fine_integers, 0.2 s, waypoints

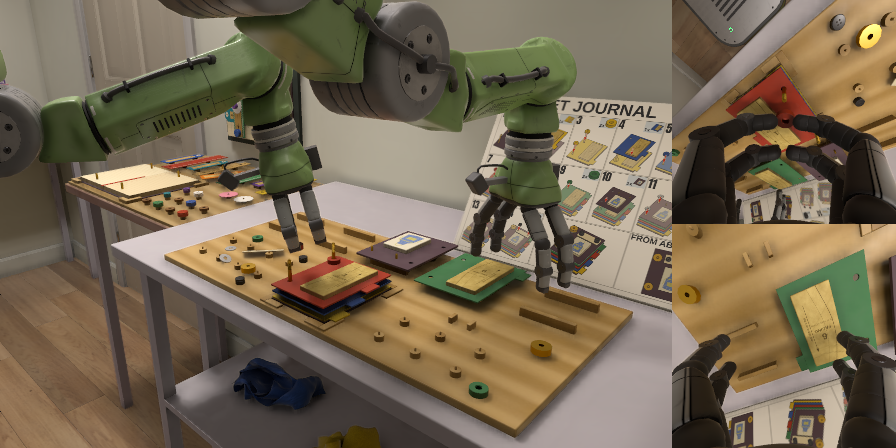R 585 -185 870, -1 0 -100, 35 94 0, 120, tips 18 -68 146, 18 68 147, -18 68 147, -18 -68 147. L 394 39 893, 19 -13 -97, 60 80 0, 14, tips 18 16 130, 18 -14 131, -18 -10 129, -18 10 129. Base. Camera -100 -529 1183, 66 68 -33, 71 -70 -2
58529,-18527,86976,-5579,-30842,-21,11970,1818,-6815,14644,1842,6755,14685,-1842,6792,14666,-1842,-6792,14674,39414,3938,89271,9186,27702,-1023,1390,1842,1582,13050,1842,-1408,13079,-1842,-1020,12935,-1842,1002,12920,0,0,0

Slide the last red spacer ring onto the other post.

58535,-18538,86972,-5578,-30842,-23,11983,1822,-6806,14649,1842,6786,14677,-1842,6804,14665,-1842,-6801,14674,38612,4476,88515,9186,27702,-1035,16,1842,1410,13004,1842,-1037,12916,-1842,-1009,12941,-1842,992,12927,-2,-1,0
